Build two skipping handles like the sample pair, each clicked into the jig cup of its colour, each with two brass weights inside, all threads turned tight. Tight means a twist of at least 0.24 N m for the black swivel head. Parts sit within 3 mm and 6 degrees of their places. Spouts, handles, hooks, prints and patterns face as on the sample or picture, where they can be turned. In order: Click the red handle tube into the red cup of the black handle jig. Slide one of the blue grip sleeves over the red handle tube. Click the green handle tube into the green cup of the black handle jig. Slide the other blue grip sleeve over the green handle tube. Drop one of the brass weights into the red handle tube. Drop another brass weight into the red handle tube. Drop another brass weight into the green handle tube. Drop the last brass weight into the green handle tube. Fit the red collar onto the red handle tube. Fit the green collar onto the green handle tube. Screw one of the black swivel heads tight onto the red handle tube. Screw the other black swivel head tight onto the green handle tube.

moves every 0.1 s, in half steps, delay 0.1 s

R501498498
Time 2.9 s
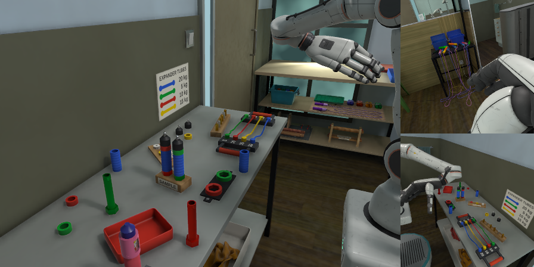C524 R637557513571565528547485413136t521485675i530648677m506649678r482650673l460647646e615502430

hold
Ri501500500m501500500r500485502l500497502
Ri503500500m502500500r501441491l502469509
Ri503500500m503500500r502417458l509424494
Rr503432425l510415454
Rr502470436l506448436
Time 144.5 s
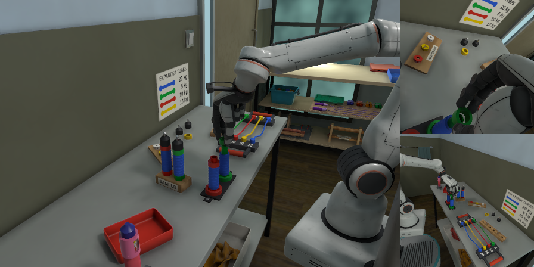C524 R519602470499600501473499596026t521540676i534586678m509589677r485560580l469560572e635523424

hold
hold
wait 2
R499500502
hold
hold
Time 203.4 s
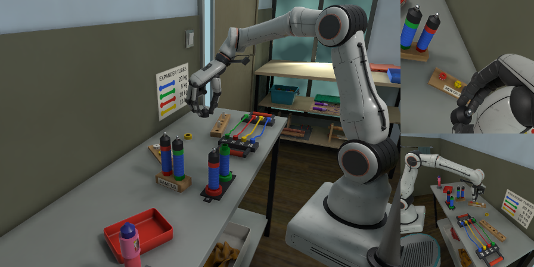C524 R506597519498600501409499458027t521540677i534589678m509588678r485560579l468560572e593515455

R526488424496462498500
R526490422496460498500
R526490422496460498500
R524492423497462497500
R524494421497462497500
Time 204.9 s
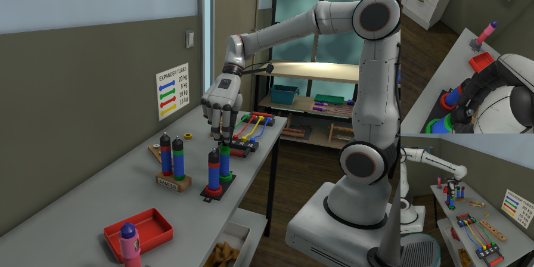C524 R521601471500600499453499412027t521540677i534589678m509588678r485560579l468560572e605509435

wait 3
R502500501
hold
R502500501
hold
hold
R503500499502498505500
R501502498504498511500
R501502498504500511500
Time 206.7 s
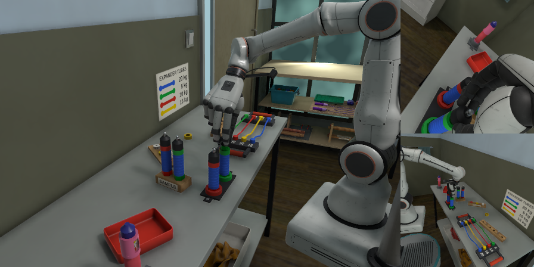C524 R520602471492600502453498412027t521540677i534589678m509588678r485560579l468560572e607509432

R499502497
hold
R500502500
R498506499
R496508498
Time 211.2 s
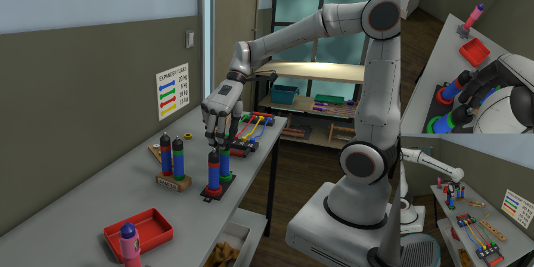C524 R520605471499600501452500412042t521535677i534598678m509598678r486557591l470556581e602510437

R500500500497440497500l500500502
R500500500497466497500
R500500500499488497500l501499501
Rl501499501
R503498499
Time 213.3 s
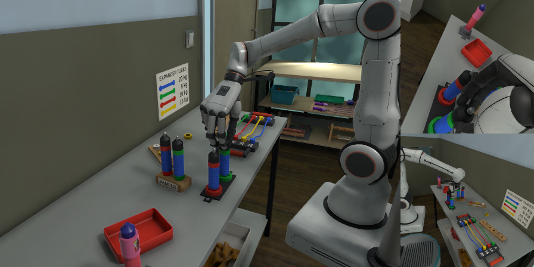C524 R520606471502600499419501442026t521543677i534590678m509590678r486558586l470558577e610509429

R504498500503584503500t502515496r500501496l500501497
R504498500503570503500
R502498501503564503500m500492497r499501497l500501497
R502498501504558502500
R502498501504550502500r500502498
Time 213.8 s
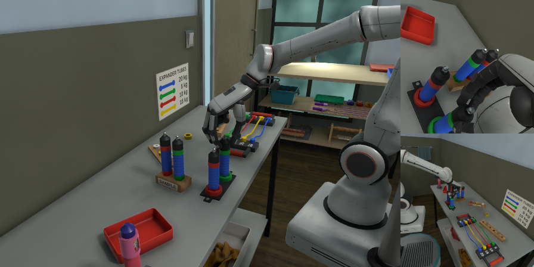C524 R520606471501600498400501497026t521543677i534590678m509590678r486559581l469559573e628511414

R502498501504542502500
R502498501502538501500r500502498
R502498501502538501500
R502498501502538501500
R502498501502538501500
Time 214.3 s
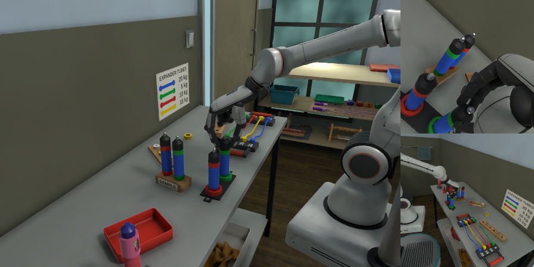C524 R520606471500600499406500534026t522543677i534590678m509590678r486561579l469559572e637513411

R502498501500538500500
R502498501500538500500
R502498501500538500500
R502498501501538498500
R502498501501540498500
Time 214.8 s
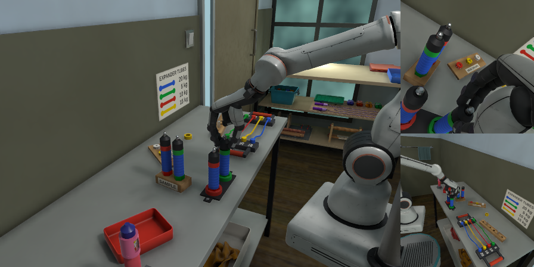C524 R520606470500600499425501566026t522543676i534590678m509590678r486561579l469559572e641514415

R502498501500546500500
R500498500500552500500
R500498500501556498500
R500498500501562498500
R500498500501578498500
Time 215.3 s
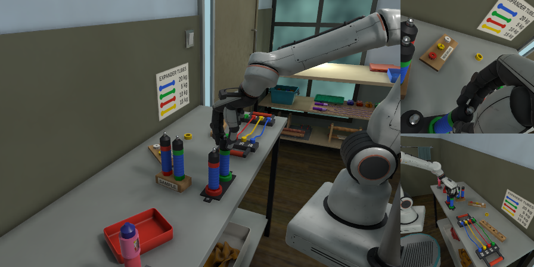C524 R520606470499600500474500597026t522543677i534590678m509590678r486561579l469559572e634511423

R499498502499594497500
R499498502499602497500
R499498502499606497500
R499498502499608497500
R498498504496606498500
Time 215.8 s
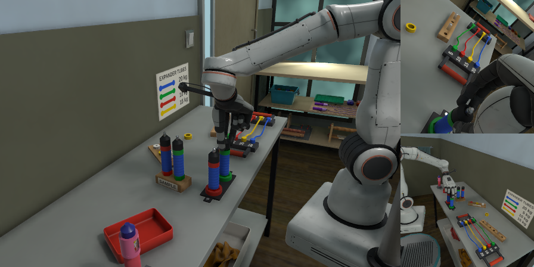C524 R520606470499600501566500575026t522543677i534590678m509590678r486561579l469559572e603509428

R498498504496608498500
R500498504496606498500
R500498504498608499500
R503498503497608501500
R503498503497606503500
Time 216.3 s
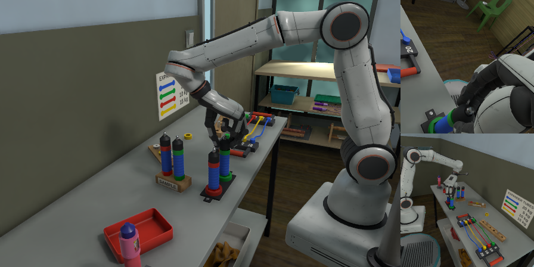C524 R519606470500600502600500493026t521543677i534590678m509590678r486561579l469559572e581515437

R503498503497606503500t503515496i498491497
R504498502497608503500
R504498502497602503500
R504498502496586505500
R504498502498560505500
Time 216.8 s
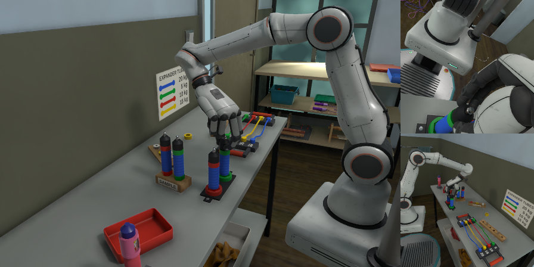C524 R519606471502600501552500415025t522543677i534589678m509590678r486561579l469559572e582516445

R504498502498532505500
R504498502498510504500
R502498501
hold
Rt502511497i499494498m499495498
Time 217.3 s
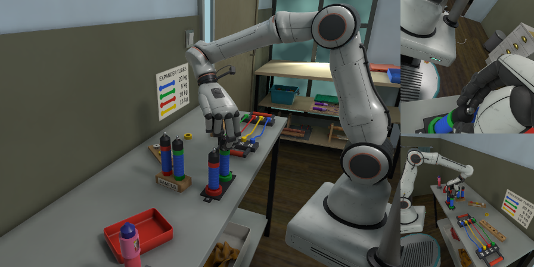C524 R519606471501600500539500408025t521543677i534589678m509590678r486561579l469559572e585515445

R502496501t501503500i500498500m500499500
Rt500499500i500501500m500501500
Rt500499500i500501500m501501500
Rt500498500i500502500m500502500
Rt500498500i500502500m500502500
R503498499500494500500t500494500i499506500m500506500r500499502l500499502
R503498499500474500500t500495500r500498506l500498505
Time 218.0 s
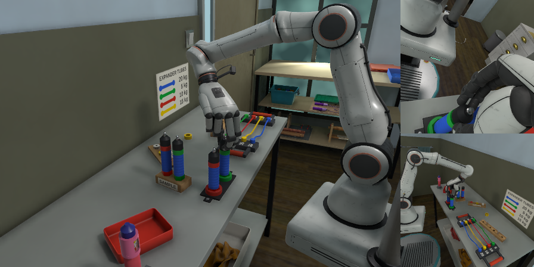C524 R520606471501600500541500409035t521538677i534594678m509594678r486561580l469559573e585515445

R502498501500450500500r500498505l501496506
R502498501500424500500r500498509l501498507
R501500498500406500500
R499500497501400498500r500499506l500501504
R501500498503398497500l501500502
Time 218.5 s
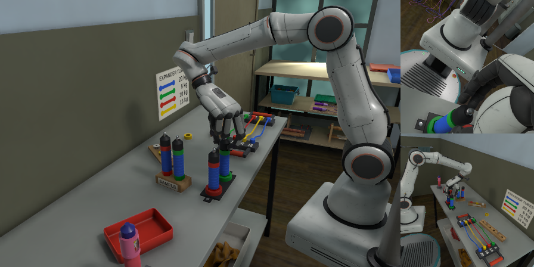C524 R519606471499600499587501450041t521535677i533598678m509598678r486557590l469556581e580516441

R503498499503396499500r500500503l501500502
R503498499503396499500
R503498499503398499500l500500502
R503498499503398499500
R503496499503400499500
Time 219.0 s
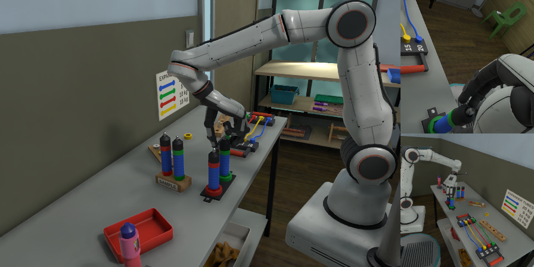C524 R519606471499600500585501552042t521535677i533598678m509598678r486557594l470556585e592511431

R503496499503398499500
R504498500502398501500
R505498498502398501500
R505498498502398501500
R504498500501402503500
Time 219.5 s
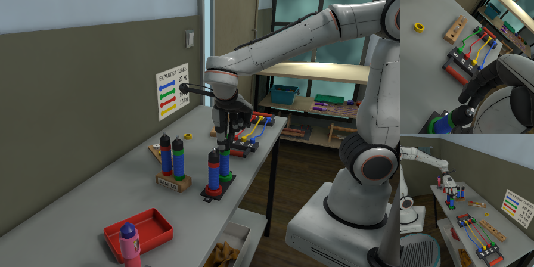C524 R520606470501600500514500599042t521535677i533598678m509598678r486557594l470556585e621509426

R504498502501412503500
R504498502501420503500
R504498502501428503500
R504496502501438503500
R502496501500454504500
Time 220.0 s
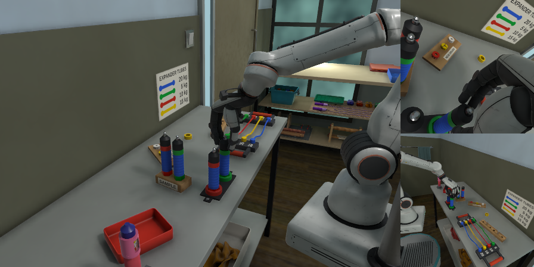C524 R520606470501600500440501580042t521535677i533598678m509598678r486557594l470556585e640513419

R501496503500478504500
hold
R502500501499500502500
hold
hold
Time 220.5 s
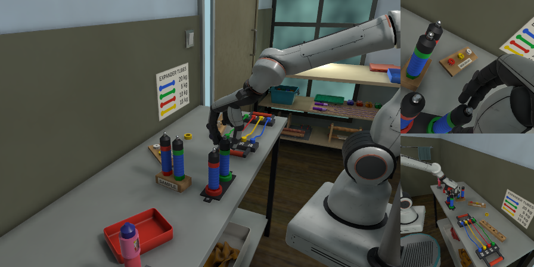C524 R520606471500600500429500570042t521535677i533598678m509598678r486557594l470556585e641514416

Rt500506500i500494500m500495500
R499502502m500494500
Rt500506500i500494500m500494500
Rt500505500i500494500m500494500
Rt500500499i500499500m500494500
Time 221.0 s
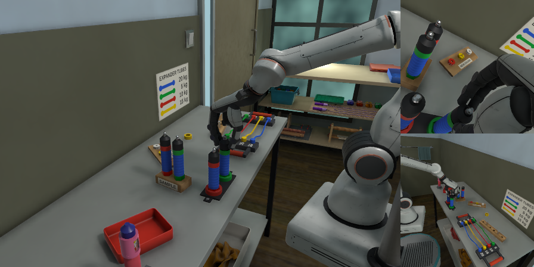C524 R520606471499600500429500570029t521541677i534591679m509590679r486557594l470556585e641514417

Rt500502499i500497499m500499499
Rt501508498i499495498m499497498r500500498l501500498
R503500499500504500500t501514497i499492498m499495497r500500496l501500496
R503500499498522499500t501517496i499491498m499493497r500500496
R501500498498544499500r500500496l501501496
R500500500500562500500t502514496r500500496l501501496
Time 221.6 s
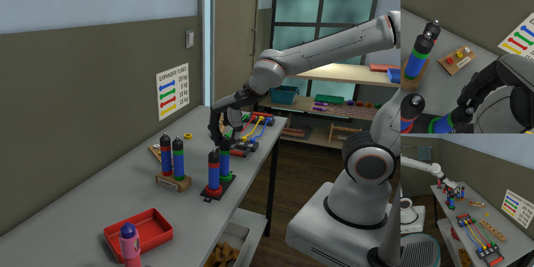C524 R520606471499600499437500578026t521543676i534591679m509590678r486557590l470556581e640513419

R500498500501574498500r499500496
R498500499501584498500i498491497r499501496l500501497
R498500499499592497500r500501496l500501497
R497498501499598497500
R497498501499604497500t502515496r500501496l500501497
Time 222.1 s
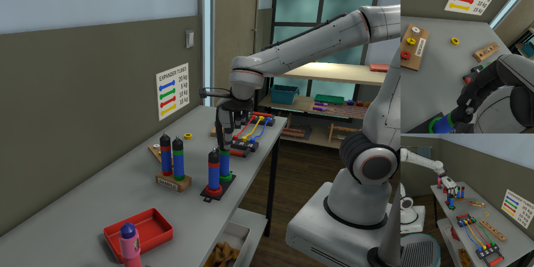C524 R520606470499600500509500600026t521542676i534590678m508589677r486558584l470558576e617509427

R497498501499602497500
R497500503498604499500
R498498504498602499500r499502499l500501499
R498498504496604498500
R498500504496604498500
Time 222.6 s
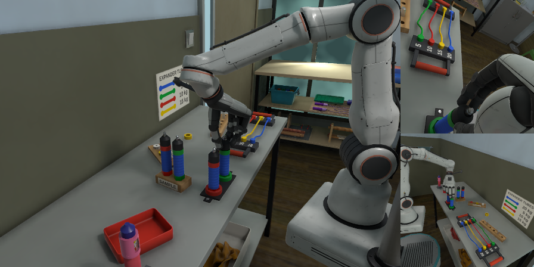C524 R520606470499600501588500548026t520542676i534590678m508589677r486559580l469560573e588512432

R500500504497604501500t504515496r500502499
R500498504499602502500
R502498505497602501500
R502500505497602501500
R503500503498602504500
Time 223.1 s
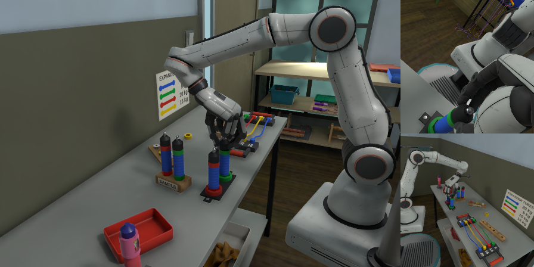C524 R519606470501600501584499446026t520542676i534590678m508589677r486561579l469560572e579516442

R503498503498598504500
R504498502498578504500
R504498502498554504500
R504498502498528504500
hold
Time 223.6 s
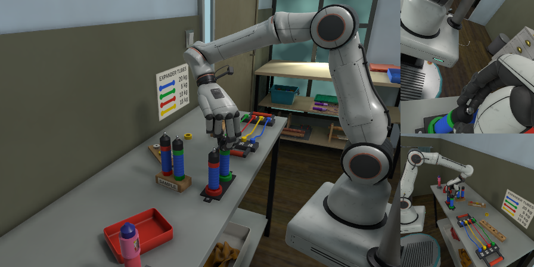C524 R519606471502600500536499407026t521542676i534590678m508589677r486561579l469560572e585515445

hold
Rt502513497m500495499
Rt501505499i499497499m500498499
R502496501t500499500i500501500m500501500
Rt500499500i500501500
Rt500498500i500501500m500502500
R502498501502496501500t500498500i500502500m500502500
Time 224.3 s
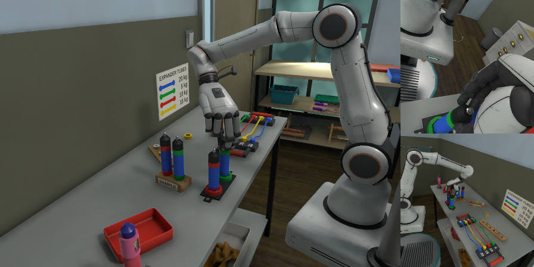C524 R519606471501600500536500407030t521540676i534592678m508591678r486561579l469560572e585515445

R502498501502474501500t500496500i500505500m500504500r500500501l500500501
R503498499500450500500t500496500i500506500m500506500r500500504l500500504
R501500498500424500500t501497500i500503500r500497508l501497507
R500500500501404498500m501502500r500498505l502495506
R501498498502394496500r500497507l501497505
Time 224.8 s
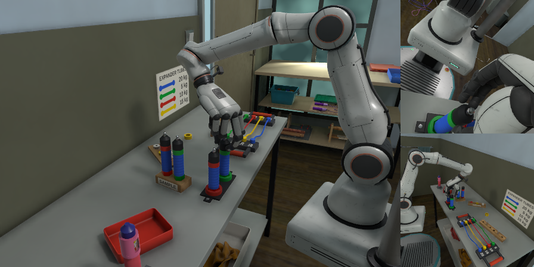C524 R519606471499600500580501440041t521536676i534598678m508598678r486559587l469557579e580516443

R501498498502394496500r500498506l501498504
R501498498501394498500l500500503
R501498498503394499500r500500503l501500503
R503498499503392499500
R503498497503392499500l500500501
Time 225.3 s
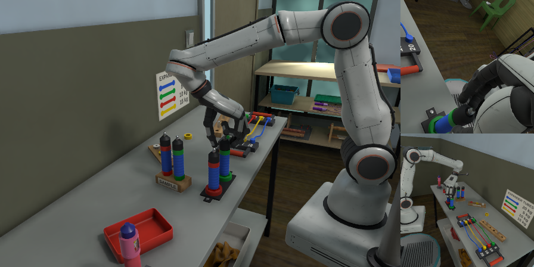C524 R519606471499600499593501536041t521536676i534598678m509598678r486557593l470555584e587512433

R503496497503394499500
R503496497503394499500
R504498500502394501500
R504498500502394501500
R505498498501394503500
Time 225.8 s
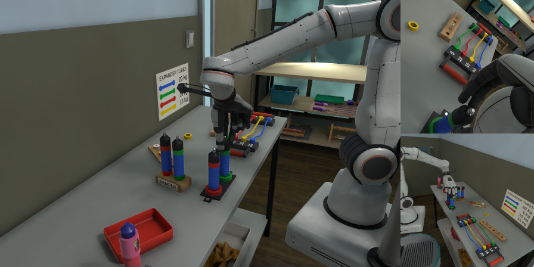C524 R520607471501600500519500598041t521536676i534598678m509598678r486557593l469555584e615509427

R505498498501398503500
R504496500501412503500
R504496502501426503500
R504498502501434503500
R504498502501444503500
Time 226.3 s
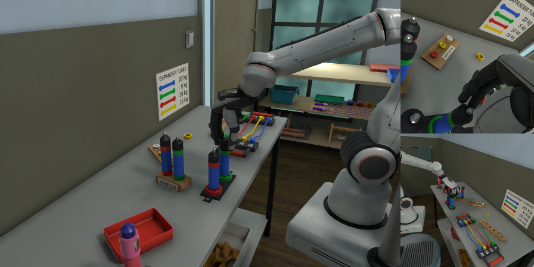C524 R520607470501600500443501582041t521536676i534598678m509597678r486557593l469555584e638513420

R502498501500456504500
R501498503498462504500
R501498503499464502500
R501498503499464502500
R501498503499464502500
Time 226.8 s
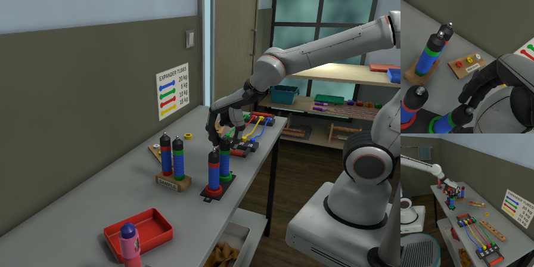C524 R520607470501600499416501554041t521536676i534597678m509597678r486557593l469555584e640514414

R501498503499462502500
R501500503500462500500
R501500503500464500500
R502500501499464502500
R502500501497464501500
